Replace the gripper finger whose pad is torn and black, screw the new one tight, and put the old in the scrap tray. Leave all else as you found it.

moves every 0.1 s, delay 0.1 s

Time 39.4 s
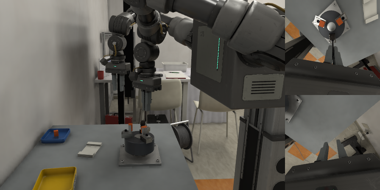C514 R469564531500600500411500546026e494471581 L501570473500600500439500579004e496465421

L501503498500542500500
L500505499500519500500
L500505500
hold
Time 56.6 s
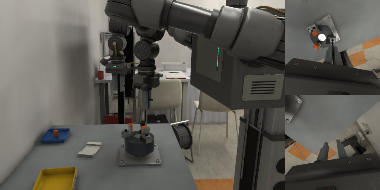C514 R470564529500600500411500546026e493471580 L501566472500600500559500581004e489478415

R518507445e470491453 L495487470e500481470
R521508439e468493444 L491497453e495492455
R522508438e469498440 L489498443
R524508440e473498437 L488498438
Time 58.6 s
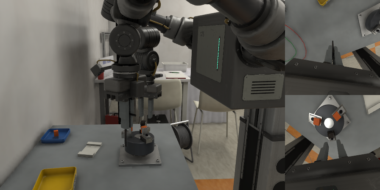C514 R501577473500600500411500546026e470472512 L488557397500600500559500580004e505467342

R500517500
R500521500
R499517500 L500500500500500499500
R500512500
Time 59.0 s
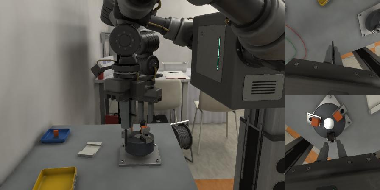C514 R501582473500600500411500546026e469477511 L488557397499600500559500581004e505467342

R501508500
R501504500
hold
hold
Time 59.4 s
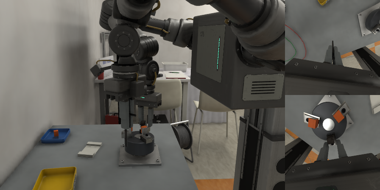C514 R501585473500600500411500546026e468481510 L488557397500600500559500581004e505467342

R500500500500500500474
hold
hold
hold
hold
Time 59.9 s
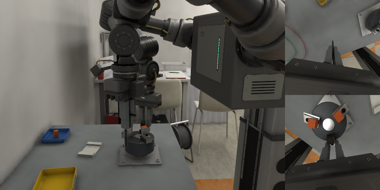C514 R501585473500600500411500546009e468481510 L488557397500600500559500581004e505467342

hold
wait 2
R500492500
R500483500
R500468500
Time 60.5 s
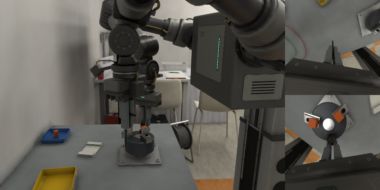C514 R501584473500600500411500546009e468481510 L488557397500600500559500580004e505467342

R497461502
R480469507500495501500e509470529
R460486513500490501500e503489541
R443500519500486501500e499504548
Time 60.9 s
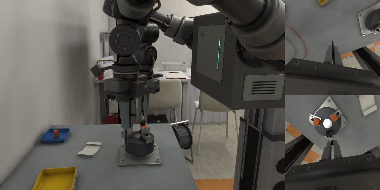C514 R497572474499600500409499542009e471469516 L488557397500600500559500580004e505467342

R437506521499485501500e499510544
R436510522500484502500e499512536 L499500501
R437513521500484503500e499514528
R437515521500484503500e499515521
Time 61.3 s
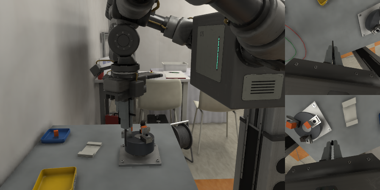C514 R473574482499600499403499523009e471471533 L488557397500600500559500580004e505467342

R436516521500484503500
R436517521500483503500
R437517521500483503500
R437516521500483503500e494523501
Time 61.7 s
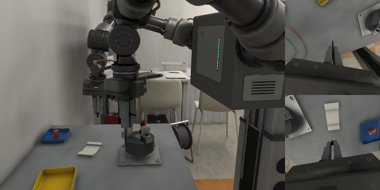C514 R449580490496600498400496501009e470477540 L488557397500600500559500581004e505467342

R436516520500484503500e493527498
R436517520501484503500e492530492
R437517520501484503500e491532484
R441515519501485503500e492530480
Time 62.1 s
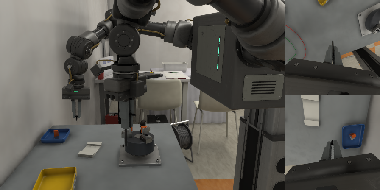C514 R424586498494600497402494480009e468487539 L488557397500600500559500581004e505467342

R446515516501486503500e492531473
R458519509
R472521502500496502500
R486516498
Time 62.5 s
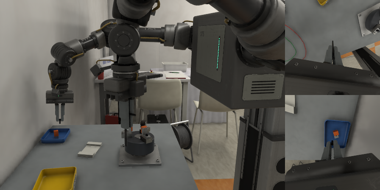C514 R406593504493600497407492465009e465499529 L488557397500600500559500580004e505467342

R494507497
hold
hold
hold
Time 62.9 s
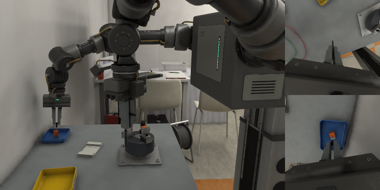C514 R403596503492600497407491465009e464503525 L488557397500600500559500580004e505467342

hold
R497510500500499500500
R495519500500497500500e500522487
R497523500e500525487
R498518500e500519491
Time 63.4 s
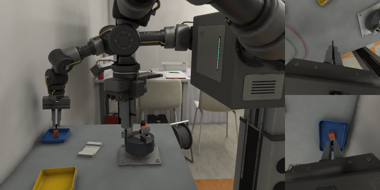C514 R402599503492600496407491463009e464507522 L488557397500600500559500581004e505467342

R500513500e500512495
R501510500e500509496
R500505500e499504498
hold
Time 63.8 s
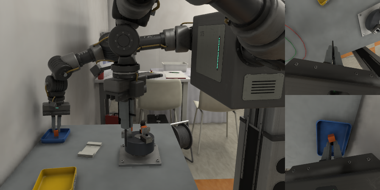C514 R402605503492600496408491462009e465513519 L488557397500600500559500581004e505467342

hold
hold
hold
R500503500
R500505500500500500517
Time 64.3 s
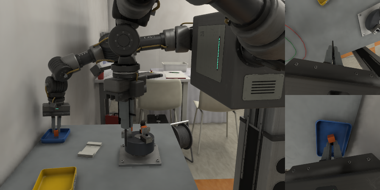C514 R402606503492600496408491463009e465513519 L488557397500600500559500580004e505467342

R501505500
hold
hold
R500499500
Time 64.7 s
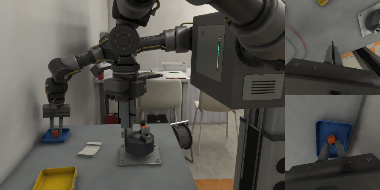C514 R402607503492600496408491463026e465514519 L488557397500600500559500580004e505467342

R500493500
R501485500
R502474501
R506467500500501500506
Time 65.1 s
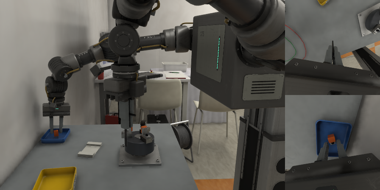C514 R402605503492600497408491462026e465512520 L488557397500600500559500581004e505467342

R523470494500506499500
R542477486500511498500
R556481480500514498500e506480540
R562481478499515498500e507483535
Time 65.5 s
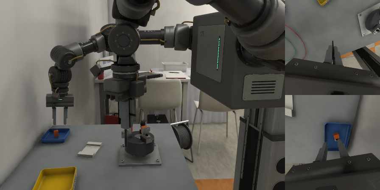C514 R410594501492600497405492469032e465502531 L488557397500600500559500580004e505467342

R565481477499516497500e506486526
R565481476499517497500e505480515
R564481476500517497500e503479506
R566483476500517497500e502475496
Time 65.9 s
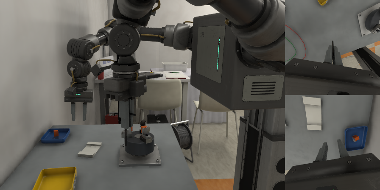C514 R434586492494600498401493489032e467495542 L488556397500600500559500581004e505467342

R565482477500517497500e501478491
R566482476500517497500e501474484
R566483477500517497500e501475478
R566484477500517497500e500478472
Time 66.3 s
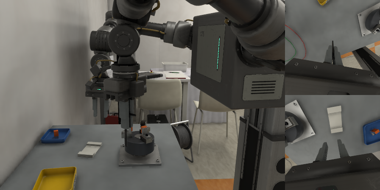C514 R458579483495600499401495512032e468486540 L488557397501600500559500580004e505467342

R566488477500517496500e499486467
R566491476500517496500e499491459
R564495477501516497500e499492453
R557497479501514498500
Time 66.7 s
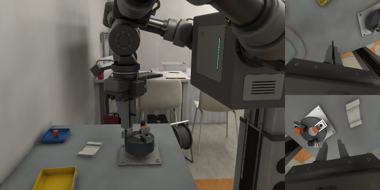C514 R483574474498600499406498534032e468479527 L488557397500600500559500581004e505467342

R538505486501509498500
R517512494
R503512500
hold
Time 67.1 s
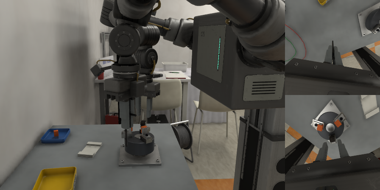C514 R499575469499600500411499546032e468479513 L488557396500600500559500580004e505467342

R500501500
hold
hold
hold
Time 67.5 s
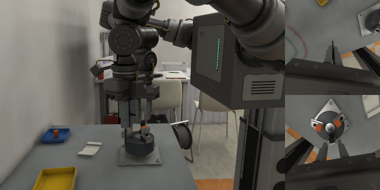C514 R499577469500600500411500546032e467481513 L488557397500600500559500580004e505467342

R500507500
R500514500
R500516500
R500514500
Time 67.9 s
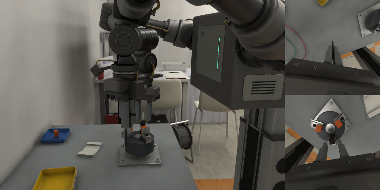C514 R499579469500600500411500546032e467483513 L488557397500600500559500581004e505467342

R500510500
R501507500
hold
hold
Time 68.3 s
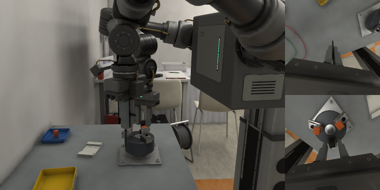C514 R499583469500600500411500546032e466488512 L488557397500600500559500580004e505467342

hold
R500500500500501500468
hold
hold
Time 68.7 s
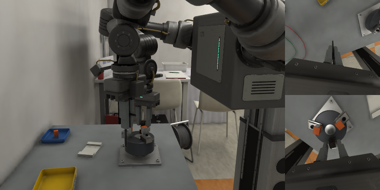C514 R499584469500600500411500546022e466488512 L488557397500600500559500580004e505467342

hold
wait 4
R500494500
R500486501
R500471500
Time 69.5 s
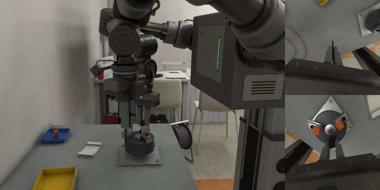C514 R499583469500600500411500547017e466487512 L488557397500600500559500580004e505467342

R498463498500499500500
R485471487499496501500
R469487475498493502500e503490499
R456498465498491503500e501499490
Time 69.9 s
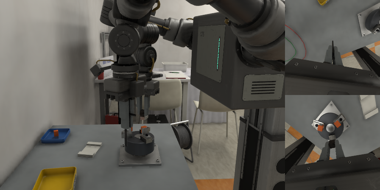C514 R497572467499600500411500545017e468477514 L488557397500600500559500580004e505467342

R451501461498490504500e501501484
R451504459497490504500e500506481
R451508459497489504500e500510478
R452514460497489504500e500514475
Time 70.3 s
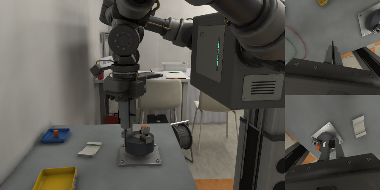C514 R480571453496600497406498533017e469478509 L488557397500600500559500581004e505467342

R453520461497489505500
R453524462497490505500
R454525462498490505500
R454525462498490505500
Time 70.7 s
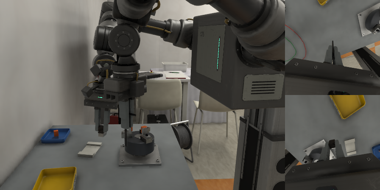C514 R461578438492599493402494520017e469484499 L488557397500600500559500580004e505467342

R455525462498489506500
R457524464498490506500e512523460
R461522468498491505500
R473523478
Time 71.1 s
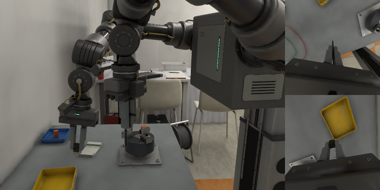C514 R444588424488599490401489506017e472494484 L488557397500600500559500581004e505467342

R487523489499497502500
R497517496
hold
hold
